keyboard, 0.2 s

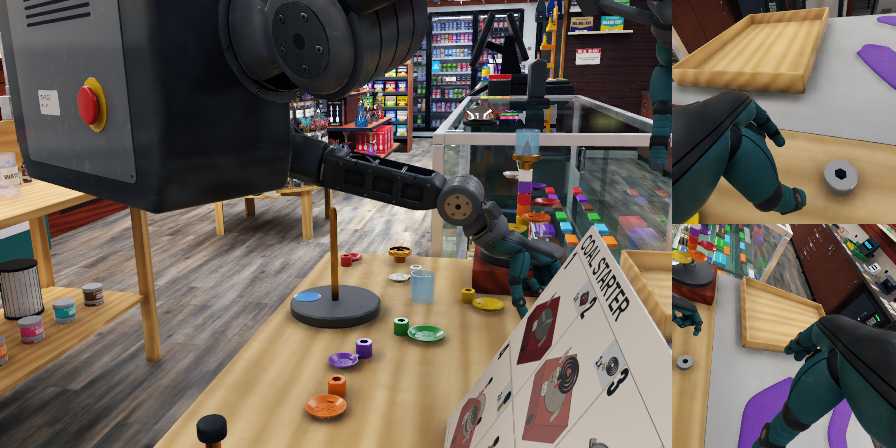R 371 97 659, 0 100 0, 70 0 71, 96, tips 15 -12 123, 21 106 124, 4 106 125, -13 107 122. L 328 384 914, 12 91 -39, -95 -1 -32, 36, tips 15 -12 124, 15 -82 125, 6 -44 75, -10 -40 66. Base. Camera 437, -1 25 97, 100 2 0

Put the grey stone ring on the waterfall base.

L> a2 s25 q3 x1
